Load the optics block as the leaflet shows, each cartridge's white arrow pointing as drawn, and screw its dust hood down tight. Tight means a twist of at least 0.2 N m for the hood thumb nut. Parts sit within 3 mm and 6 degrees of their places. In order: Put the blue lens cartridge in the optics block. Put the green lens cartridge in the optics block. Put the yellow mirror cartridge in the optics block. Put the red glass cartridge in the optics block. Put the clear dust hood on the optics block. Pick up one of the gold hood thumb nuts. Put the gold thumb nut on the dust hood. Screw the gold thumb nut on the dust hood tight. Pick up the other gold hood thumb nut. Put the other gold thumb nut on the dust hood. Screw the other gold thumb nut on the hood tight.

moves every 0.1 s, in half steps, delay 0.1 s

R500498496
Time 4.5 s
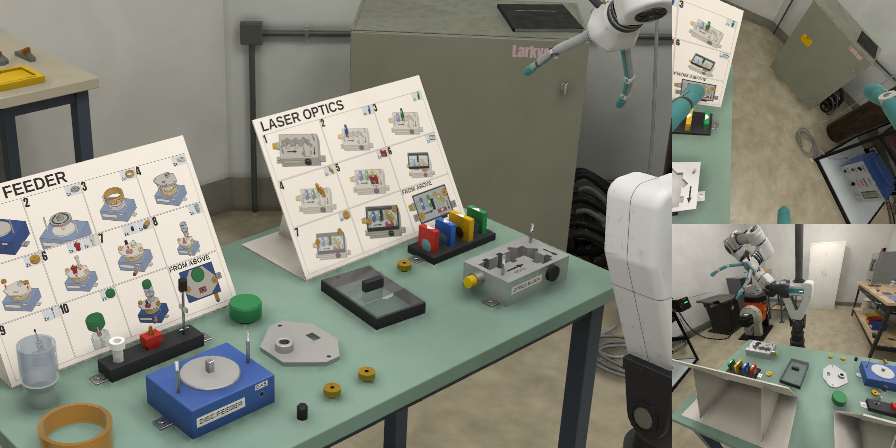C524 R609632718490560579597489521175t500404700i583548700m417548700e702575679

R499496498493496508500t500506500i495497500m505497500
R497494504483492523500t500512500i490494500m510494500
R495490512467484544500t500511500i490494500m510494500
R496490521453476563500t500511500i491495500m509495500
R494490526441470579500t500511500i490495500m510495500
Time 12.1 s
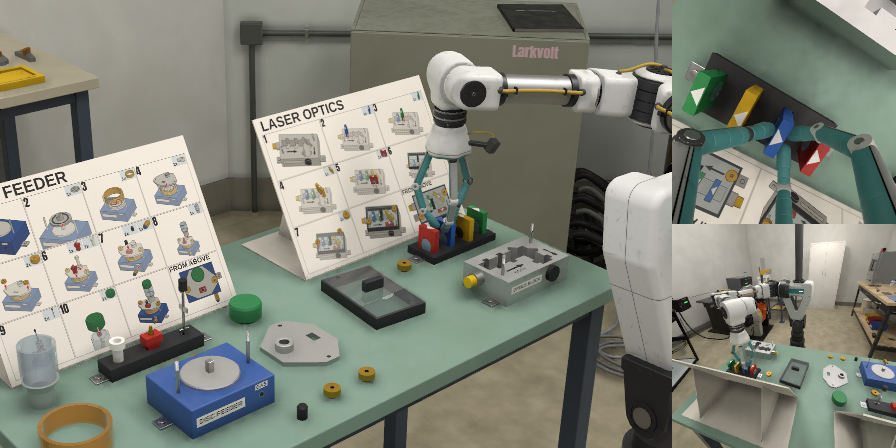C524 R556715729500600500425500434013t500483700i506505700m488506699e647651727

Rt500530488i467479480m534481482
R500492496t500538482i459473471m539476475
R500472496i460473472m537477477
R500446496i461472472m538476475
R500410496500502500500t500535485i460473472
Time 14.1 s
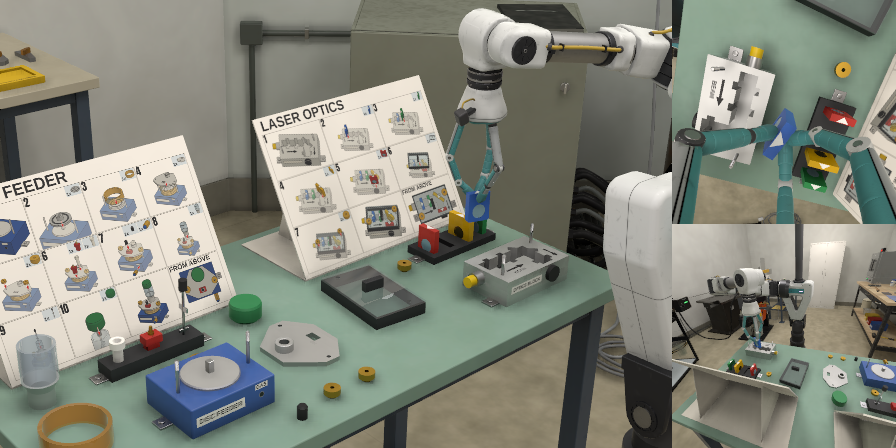C524 R568691706500600500471500596004t500487697i501505698m495505697e656631726

R527496446500628500500
R525498447498624501500
R519502460500596500500
R512506473499566498500
R508510482499540498500
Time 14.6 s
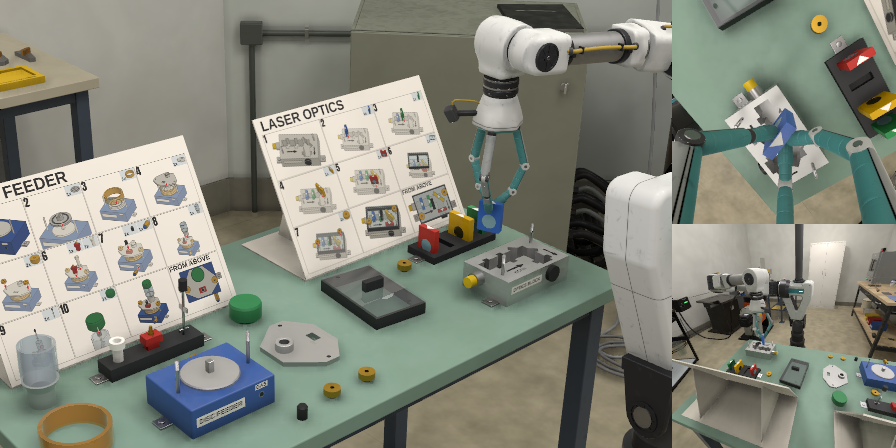C524 R572691697500600500545500589004t500487697i501505698m495505697e658628725

R506512485497528499500
R505512488500524500500
R505512488500524500500
R505510488500524500500e512498500
R502512483500522500500e512454489
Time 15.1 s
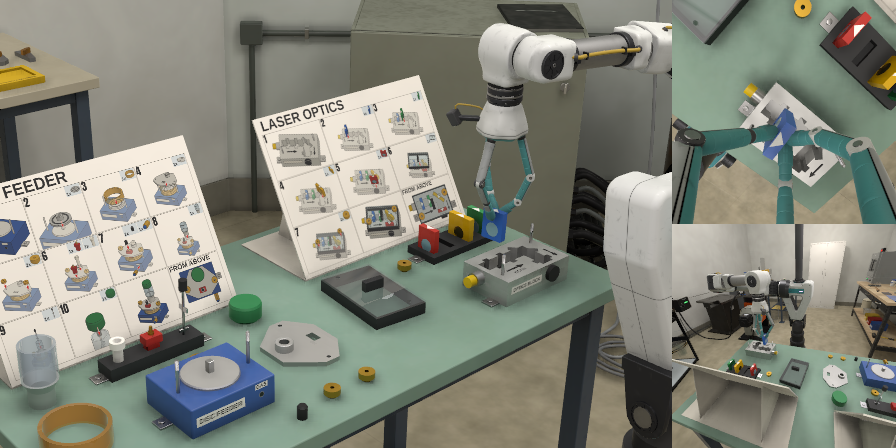C524 R574694694500600500566500575004t500487697i501505698m495505697e659629726

R503512485500522500500e513392470
R503522489500518500500e514376463
R504536495501514502500e509394463
R503536498e504438475
Re502472487
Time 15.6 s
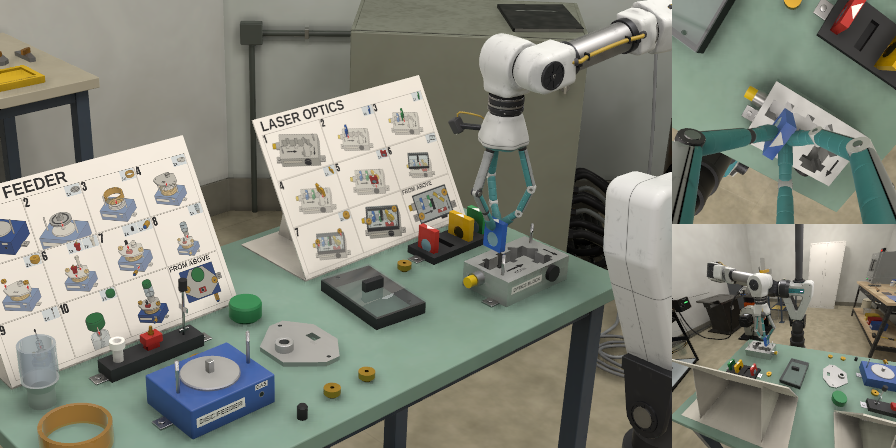C524 R574698692500600499575500566004t500487697i501505698m495505697e660612721

hold
R501500497500500500500
hold
hold
hold
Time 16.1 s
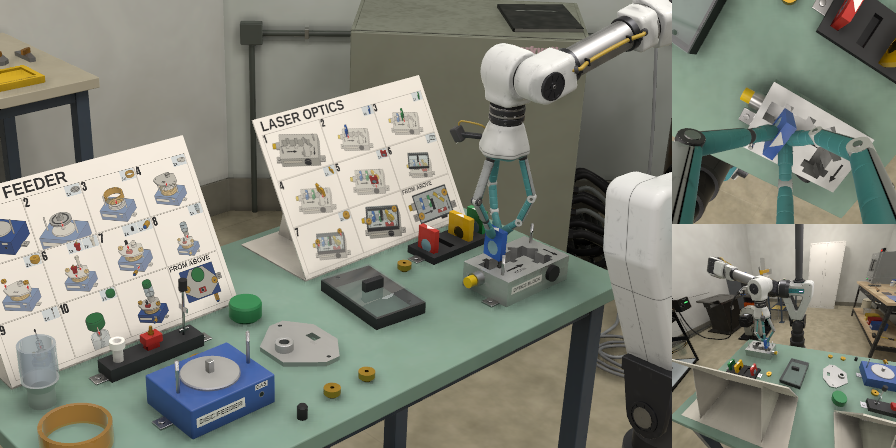C524 R575701693500600499576500565004t500487697i501505698m495505697e660608719

hold
R498500497502496499500
R497504499502492499500
R497508499503490496500
R496510500503488496500
R497510499503488496500
R496510497
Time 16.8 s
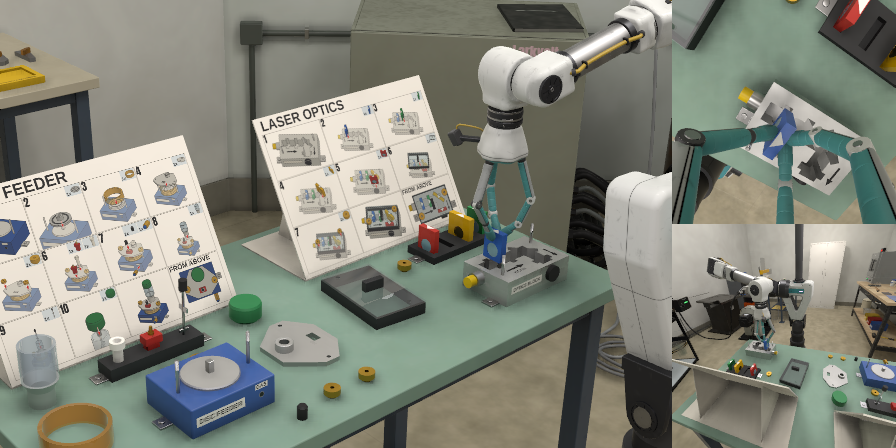C524 R574703693502600501572498569004t500487697i501505698m495505697e658609719

R499512498502494499500
R499512498
R499512498
R498512497
R500512496
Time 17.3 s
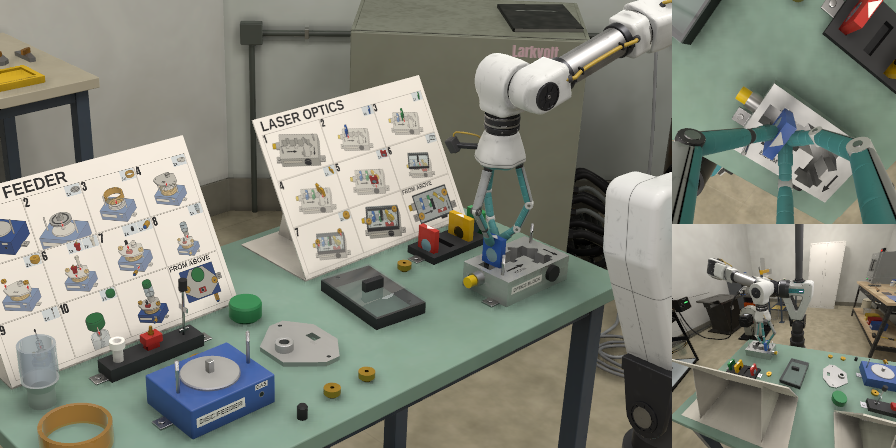C524 R574706693502600502570497572004t500487697i501505698m495505697e656610720

R500512496
R501512497
R499512498
R499512498
R501512497
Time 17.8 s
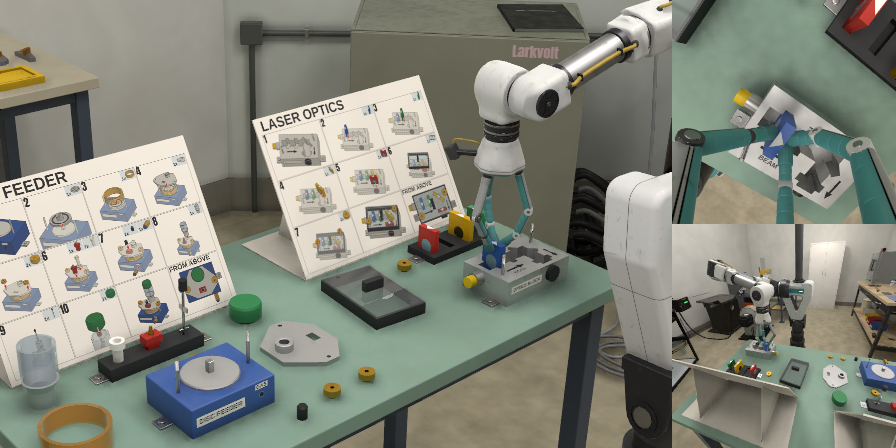C524 R574708693502600502570497572004t500487697i501505698m495505697e656611720

R500512496
R500512496
R498512497
R499512498
R499512498e498504501
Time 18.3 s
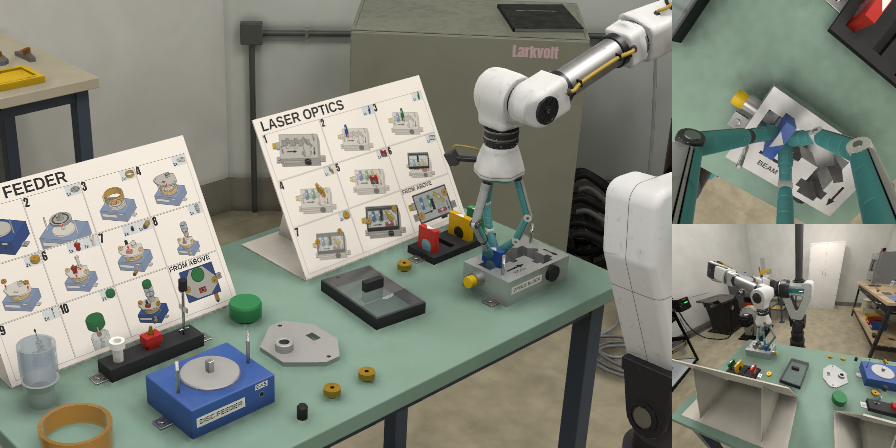C524 R574711693502600502570497572005t500487697i501505698m495505697e655613721

R501512497
R500510496
hold
hold
hold
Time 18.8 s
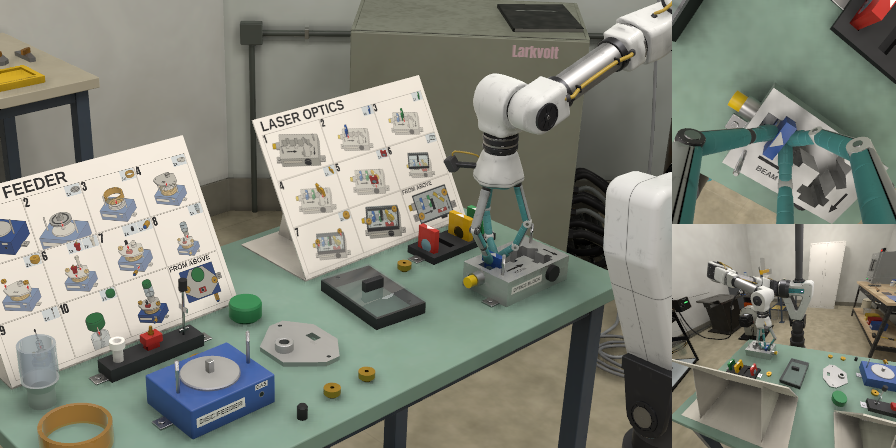C524 R574714693502600502570497572005t500487697i501505698m495505697e655613721

R499498498t500521491i475483485m524485487
R499496498t500504499i495497498m504497498
R500492500t500499500i501500500m499500500
R502486499t500499500i501500500m499500500
R502466499t500499500i501500500m499500500
R501444502t500499500i502500500m499501500
R500424521506502506500t500492500i510504500m492504501
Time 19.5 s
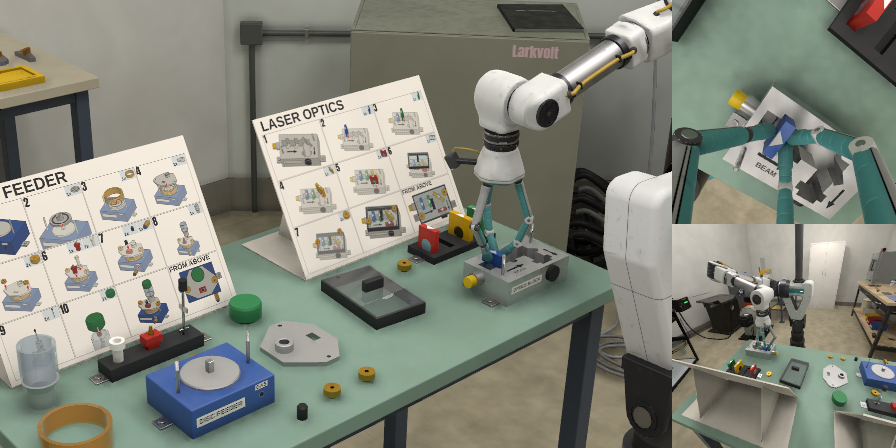C524 R574710694502600502570497572011t500483698i504507699m492507697e656612720

R501420547510504510500t500490501i516506500m490505501
R504438580517504518500t500494501i513504500m491504501
R505462607519506522500t500500501i507501501m495502501e584510499
R504484626516506521500t500503501e577526503
R501494634510506513500t500502500e558528505
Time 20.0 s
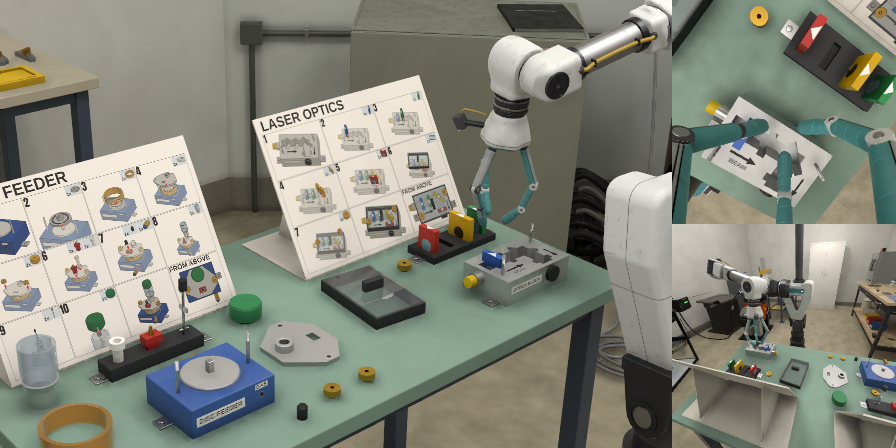C524 R574699710491599511572499569034t500476700i520512700m481512699e669610720

R500496640499506503500e524526507
R495500640491508491500
R495514635484508484500
R496530624480506481500
R497542589485504485500
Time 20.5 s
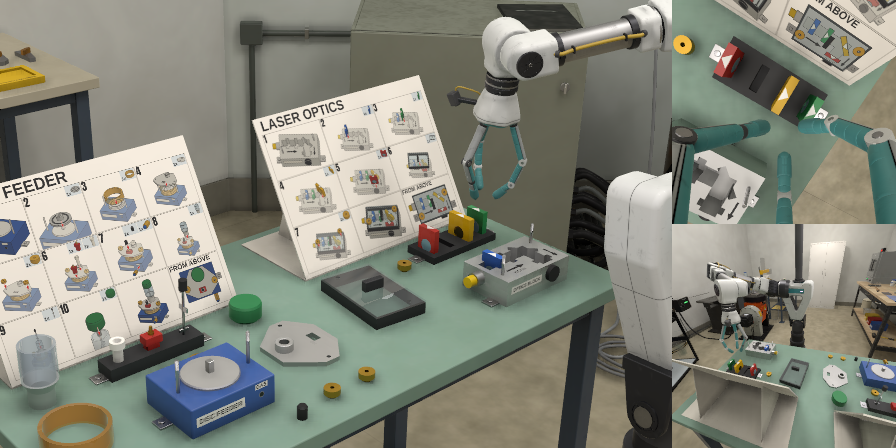C524 R574701738496600504575500566034t500477699i520512700m480512699e667615722

R498546554491502491500
R501534522
hold
hold
hold
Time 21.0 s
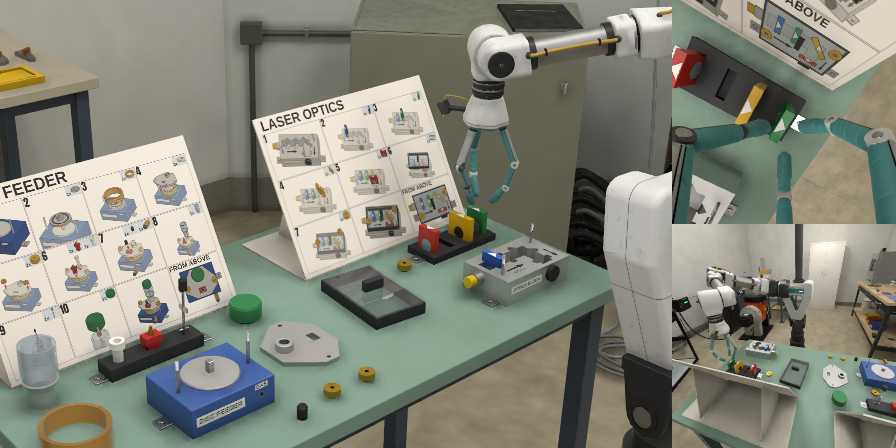C524 R574707745500600500576500565034t500477699i520512700m480512699e663619723

hold
R498514497
R499530498e495510503
R499542498
R499542498
R500528496
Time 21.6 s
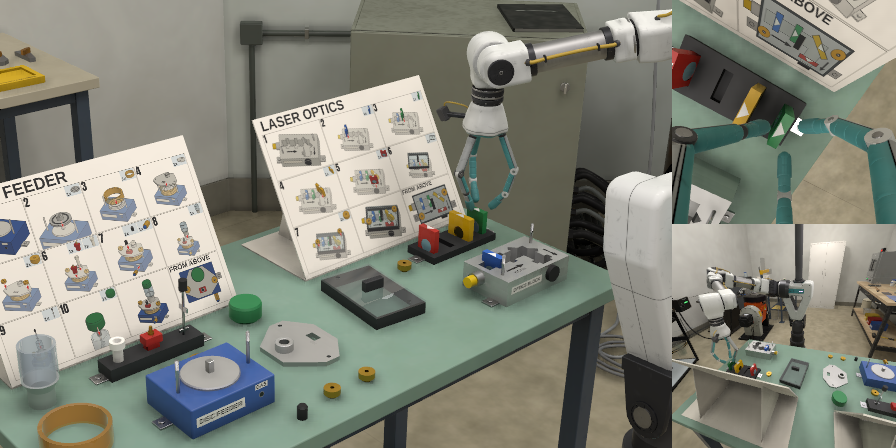C524 R574712745500600500576500565034t500477699i520512700m480512699e662621724

hold
hold
hold
hold
R499498498t500504500i495497500m504497500
hold
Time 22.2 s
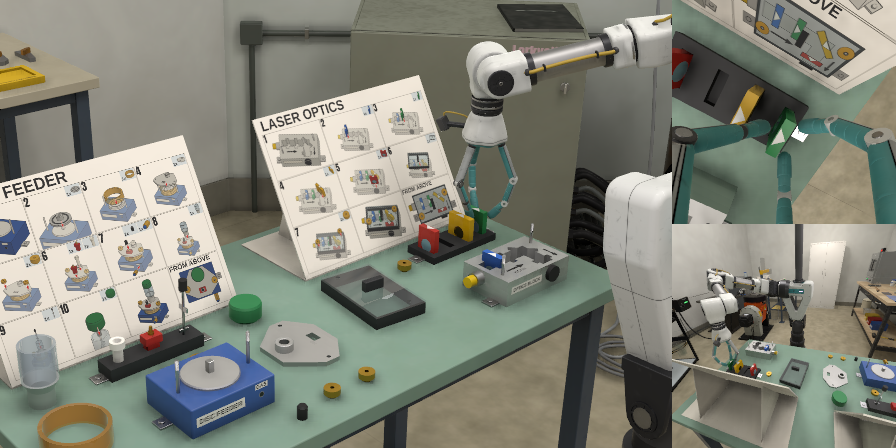C524 R574715745500600500576500565033t500477699i520512700m481512699e662622724

Rt500504500i495497500
Rt500504500i495497500m504498500
Rt500504500i495497500m504498500
Rt500504500i495497500m504498500
Rt500499500i499499499m504498500
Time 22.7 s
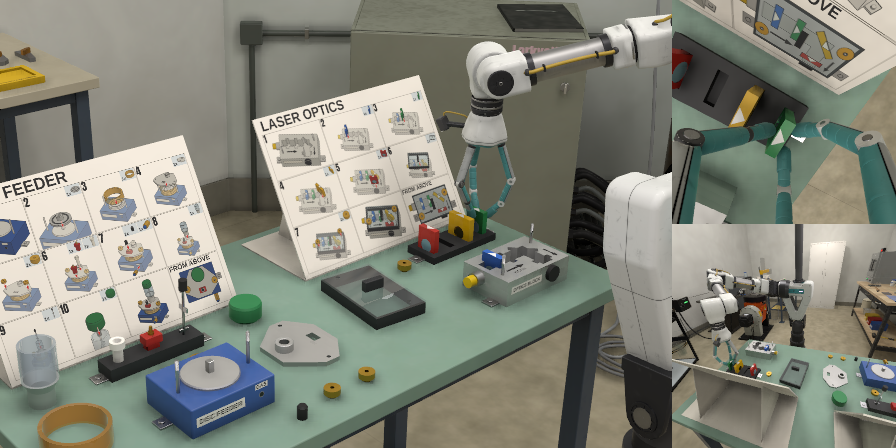C524 R574715745500600500576500565017t500484699i512507700m487508699e662622724

Rt500499500m504497500
Rm504497500
Rm504497500
Rm504497500
Rm501499500
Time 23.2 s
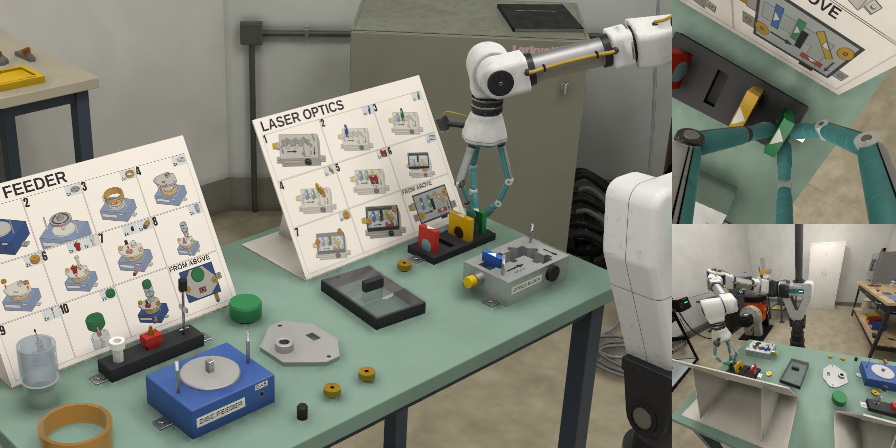C524 R574715745500600500576500565014t500482700i511506699m492505700e662622724

Rt500515495i484491494m516490492
Rt500529488i467481483m532480481
Rt500538482i460476475m541473472
Rt500536483i464476476m538473473
R500484496i462476475m540473472
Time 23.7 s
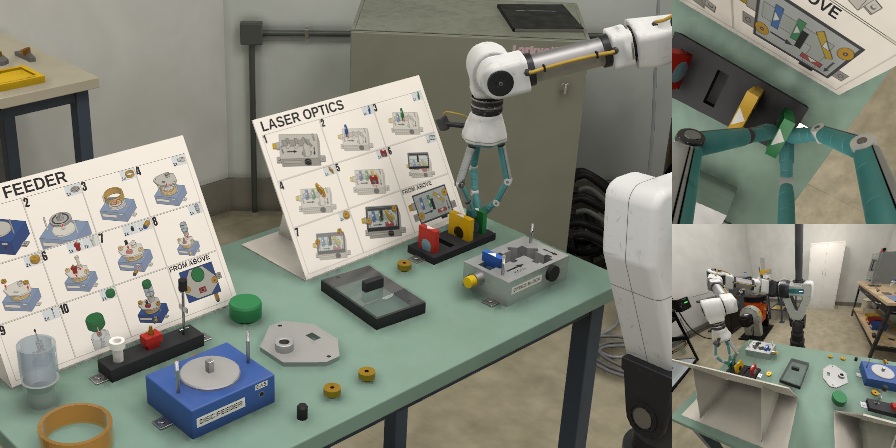C524 R574715745500600500576500565005t500486698i505505697m498505698e662622724

R500458496
R500422496
R501388493
R504376470e514450483
R509388433e519446480
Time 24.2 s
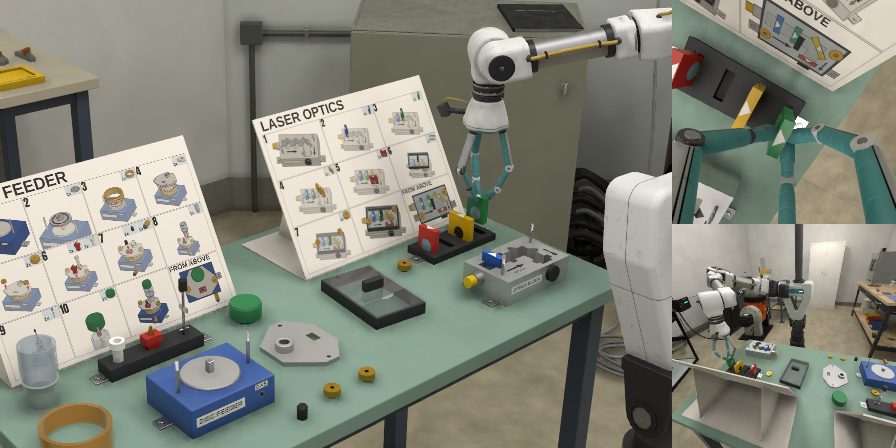C524 R574703745500600500576500565005t500487697i505505697m498505698e664617722

R514420394e532452480
R521454365
R525480351
R525492347
R523506348e517482490
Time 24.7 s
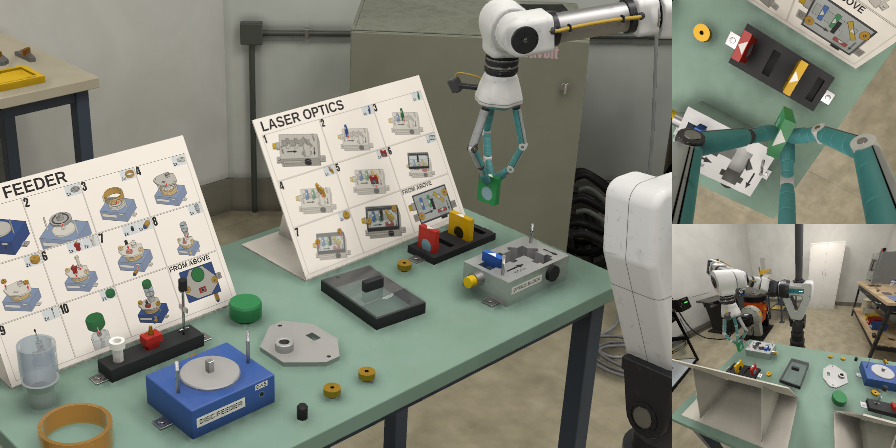C524 R578691723500600501576500565004t500487697i505505697m498505698e670609719

R522526355e505486493
R518546385
R514558426
R506552462
R501534486
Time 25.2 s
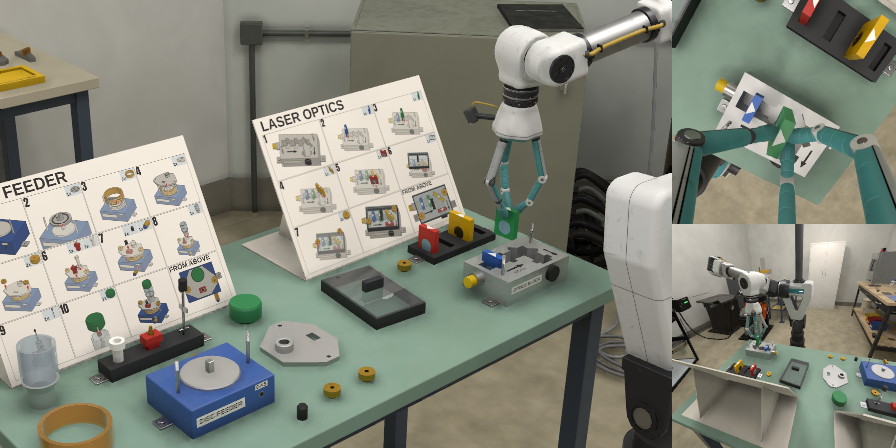C524 R581697700500600501576499565004t500487697i505505697m498505698e669607718

hold
hold
hold
hold
R500500496500502500500
R500504496502506499500
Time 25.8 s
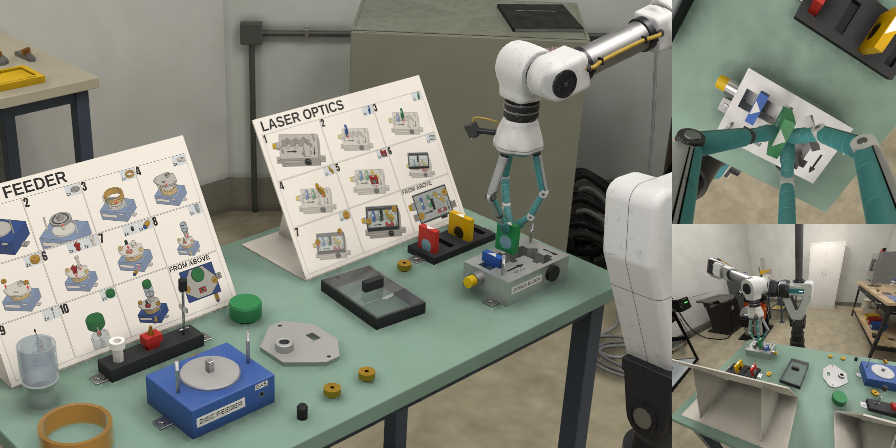C524 R581701698500600500576500565004t500487697i505505697m498505698e669609719

R500508496503510498500e493486495
R500512496503510496500e485464485
R500510496503510498500e483450477
R501510497e488458479
R499510498e491470484
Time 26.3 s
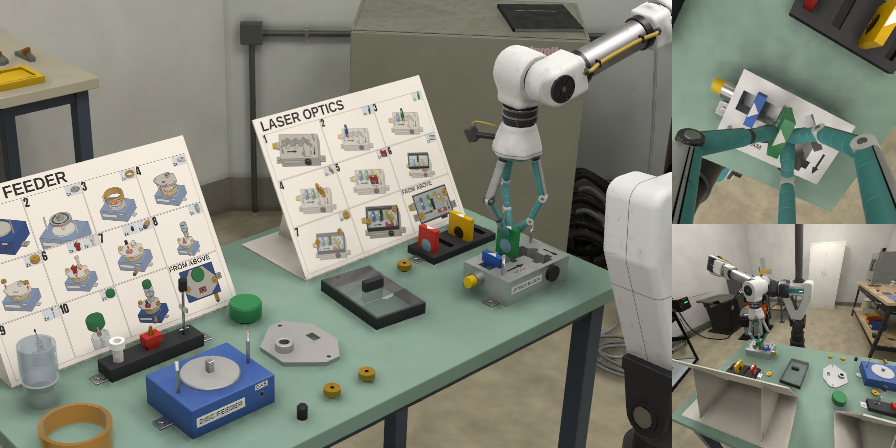C524 R582704698501600502580498560004t500487697i505505697m498505698e665602716

R499512498500502500500e494480490
R499512498e494488494
R501512497e495492496
R501510497e498494497
R500512496e495494496
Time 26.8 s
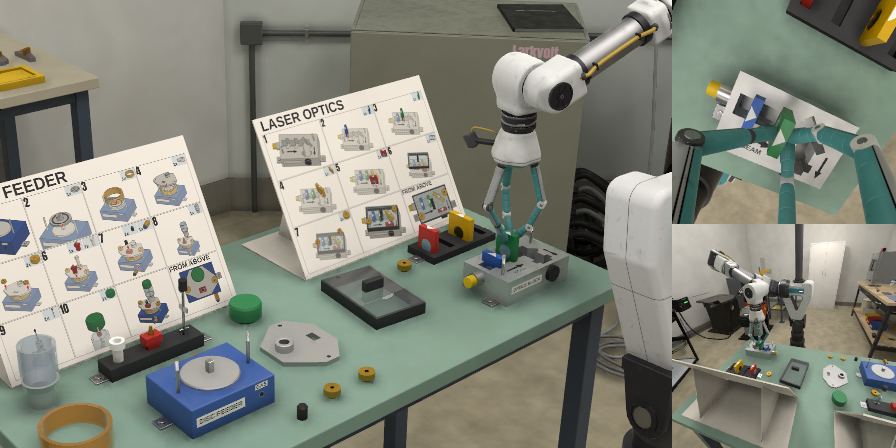C524 R582707698502600502581498559004t500487697i505505697m498505698e663599714

R498510497e494494497
R501512497e493492495
R499510498e493492495
R501512497e493492495
R499512498e493492495
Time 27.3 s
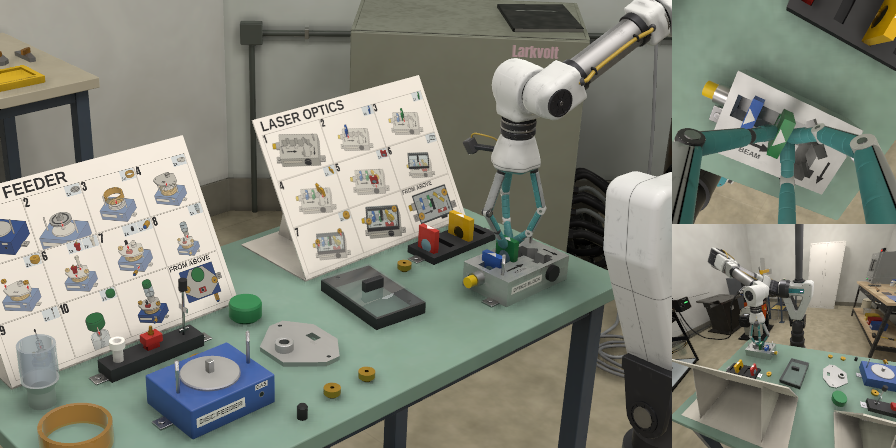C524 R582709698502600502580498559004t500487697i505505697m498505698e661597713

R500512496e493492495
R501512497e493492495
R500510496e493492495
R499510498e490492494
R498512497e490492494
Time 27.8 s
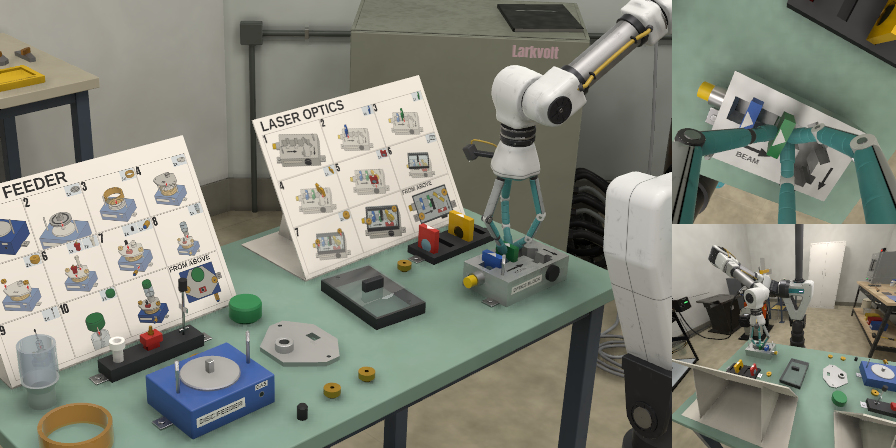C524 R582712698502600502580498559004t500487697i505505697m498505698e659594712

R499510498e491494496
hold
hold
Rt500534485
hold
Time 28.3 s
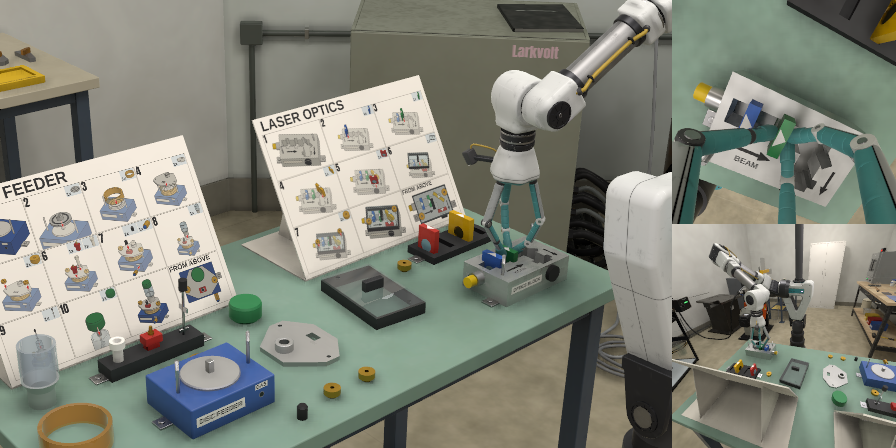C524 R582714698501600502580498559005t500487697i505505697m498506698e658593711

hold
R501498497t500518494i480487490m521485489
R501496497t500500499i500500501m500500501
R501494497t500499500i501500500m499500500
R501488497t500499500i501500500m499500500
R501466497t500499500i501500499m499500499
R498442501503500501500t500499499i501501499m498501499
R489422522507498508500t500491501i510505501m488505500
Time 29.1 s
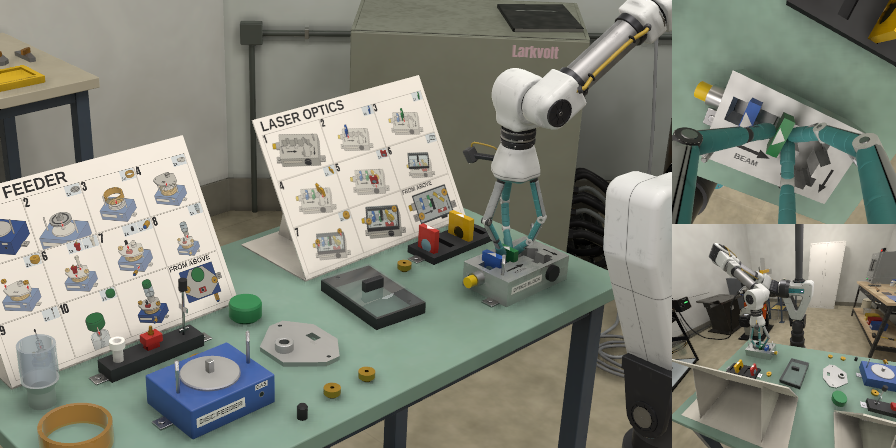C524 R582711698501600502580498559011t500483698i508506698m495507699e660592710

R482420549512498514500i511505502m485506501
R468440582518496520500i509503502m489503501e547498494
R458464606521494521500t500500501i504501501e537524514
R450484624512492514500t500502500m498500500e511550533
R445496631501492502500t500502500m499500500
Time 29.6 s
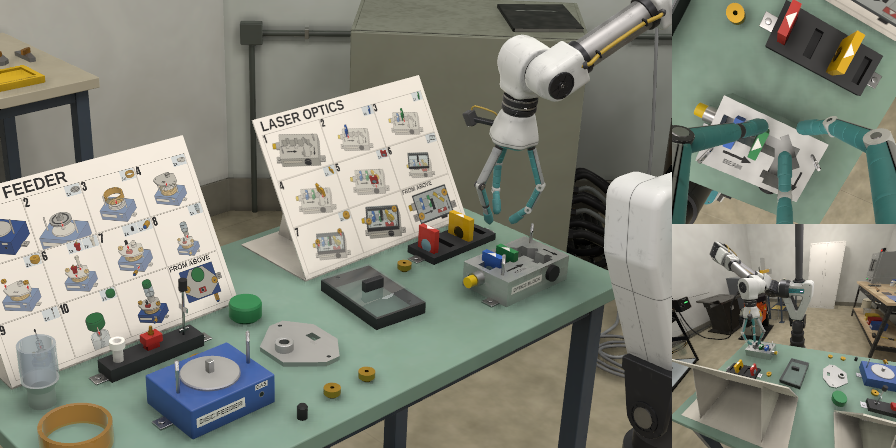C524 R576699713491599511579501561033t500475699i519511699m481512699e667593710

R446512633487494489500i501500500
R447528623479494479500
R459542587480496481500
R475548550
R490536519495498496500
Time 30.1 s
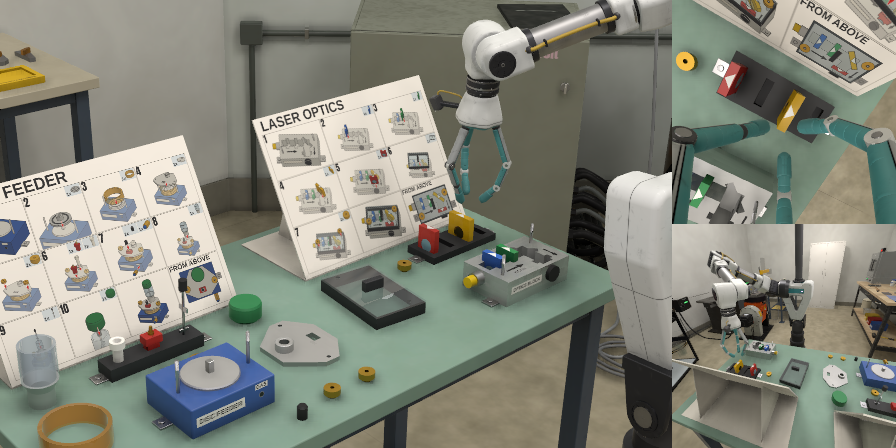C524 R566704736499600501576500565034t500477699i520511700m480512699e652604717

hold
hold
R499500498
hold
hold
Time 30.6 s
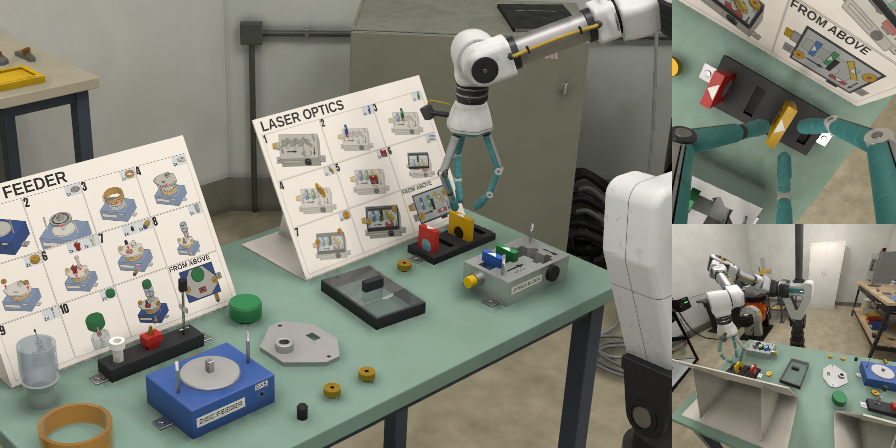C524 R566708738500600500576500565034t500477699i520511700m480512699e651606718

R499514498
R499530498e489512504
R501542497
R501542497
R501528497
hold
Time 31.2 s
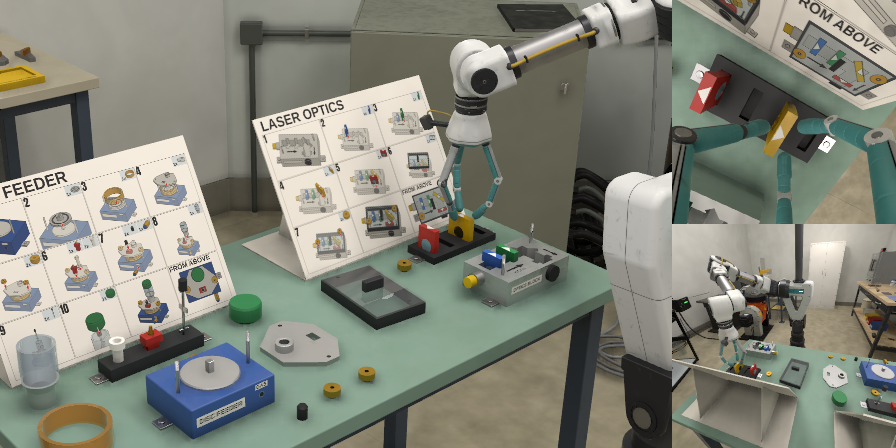C524 R566714738500600500576500565034t500477699i520511700m480512699e650608719

hold
hold
hold
Rt500504500i495498500m504498500
hold
Rt500504500i496497500m504497500
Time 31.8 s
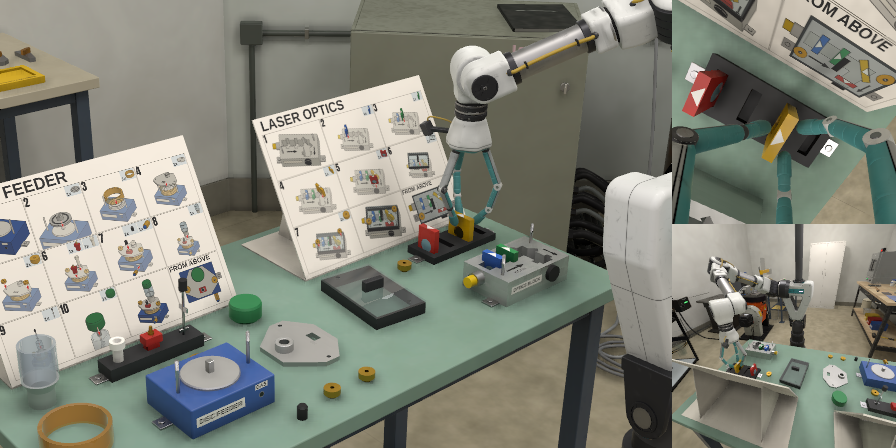C524 R566716738500600500576500565026t500480699i516510700m483510699e650608719

Rt500504500i496497500m504497500
Rt500504500i496497500
Rt500504500i495498500m504498500
Rt500500501i495497500m504498500
Rt500499500i495497500m504498500
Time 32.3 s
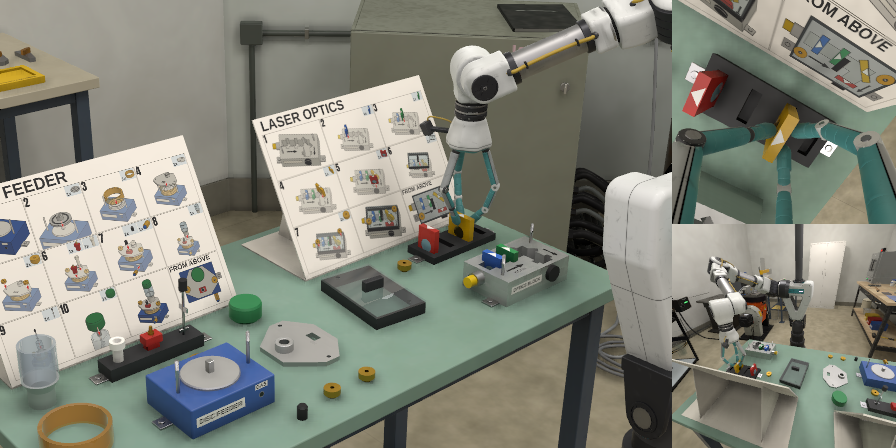C524 R566715738500600500576500565015t500484700i510507700m489507699e650608719

Ri495496500m504497500
Ri495496499m504497500
Ri494496499m504497500
Rm504497500
Rt500509497i491494496m508495496
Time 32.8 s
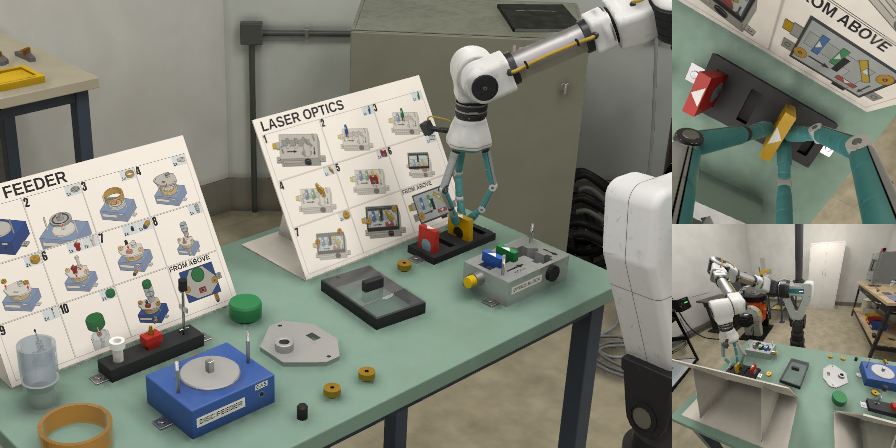C524 R566715738500600500576500565009t500481700i505504700m493504700e650608719

Rt500524491i475484486m525485486
Rt500536484i460476473m539477474
Rt500538483i458474470m542475471
R500484496t500536484i457474470
R498460497
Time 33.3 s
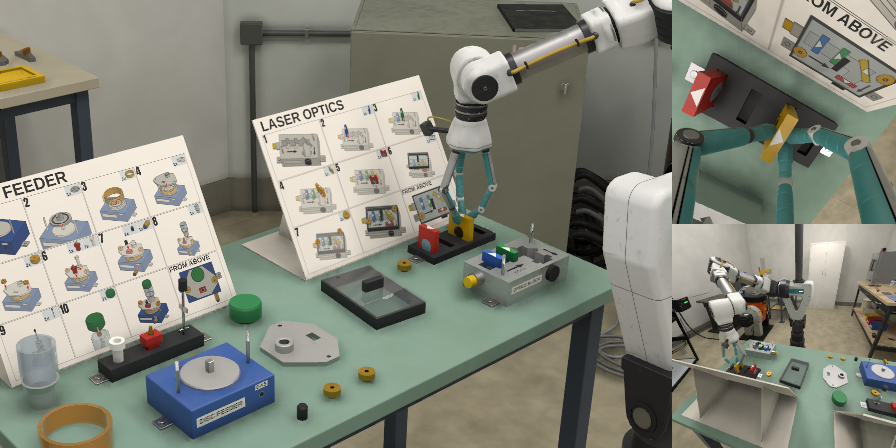C524 R566715738500600500576500565004t500485698i503504699m496504698e650608719

R498426497
R500392496502498499500
R503380489500480500500e520460482
R512388480499446498500e529468486
R517416470499412498500e534486495
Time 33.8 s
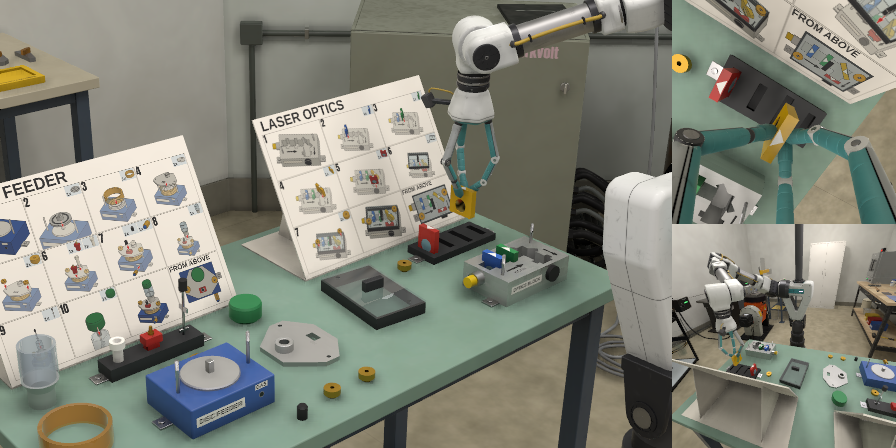C524 R566697737499600500569500572004t500486698i503504699m496504698e654602716

R523452464499388498500e537506505
R525478463500376500500e540518510
R526492460500372500500e537526514
R528496459500370500500e537528514
R527496458500370500500e535528513
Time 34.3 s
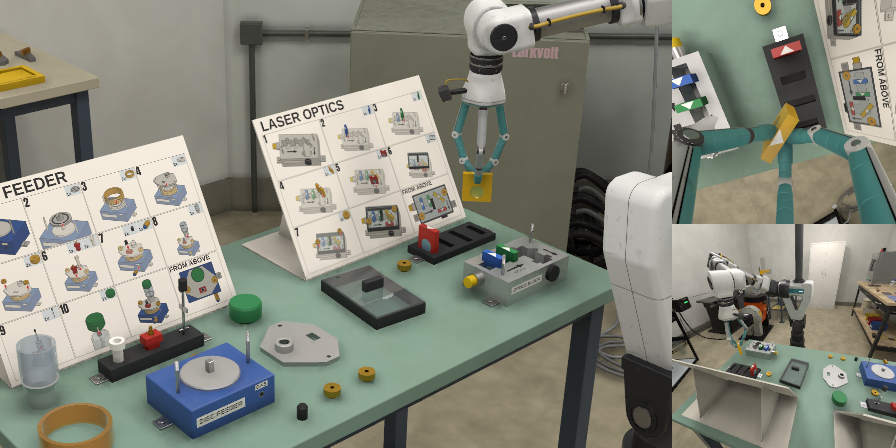C524 R571691730500600500493500600004t500486698i503504699m496504698e662604717

R527496458499370498500e534526511
R526498460499370498500e531526510
R526498460499370498500e533526509
R526498460500370500500e532524508
R525496459500370500500
